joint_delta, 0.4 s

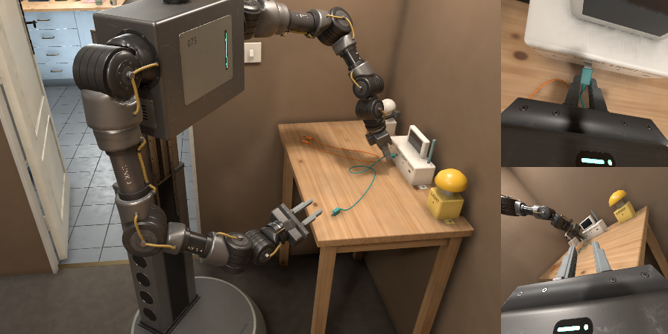R joints 3 5 -38 74 -31 28 21, 396 106 89, 39 91 17, 87 -29 -40, 30. L joints 69 65 -117 85 -27 -26 -40, 493 588 44, 38 25 -89, 56 -83 1, 17. Torso joints 866. Base. Camera 721 -839 849, -41 74 -53, 87 49 0

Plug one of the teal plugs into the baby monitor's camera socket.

R502499500497500500500500 L499490503471500519494483 B500500500
